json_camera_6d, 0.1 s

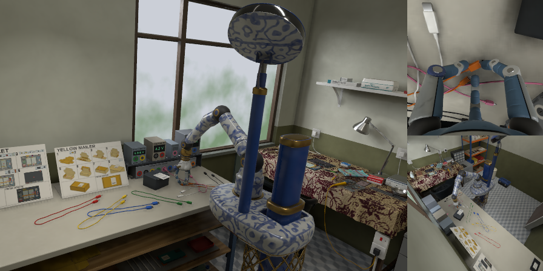R -129 294 1924, -10 96 25, -39 -27 88, 28, tips 0 -22 146, 19 11 147, -19 11 147. Base. Camera 818, 9 -96 -26
{"arm": {"position": [-0.129, 0.294, 1.924], "rotation": [-0.914, 0.007, -0.406, -0.393, -0.268, 0.880], "gripper": 0.028, "thumb": [0.000, -0.022, 0.146], "index": [0.019, 0.011, 0.147], "middle": [-0.019, 0.011, 0.147]}, "base": [0.000, 0.000, 0.000]}

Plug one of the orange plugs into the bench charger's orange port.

{"arm": {"position": [-0.130, 0.300, 1.926], "rotation": [-0.914, 0.006, -0.405, -0.392, -0.270, 0.880], "gripper": 0.028, "thumb": [0.000, -0.022, 0.146], "index": [0.019, 0.011, 0.147], "middle": [-0.019, 0.011, 0.147]}, "base": [0.000, 0.000, 0.000]}
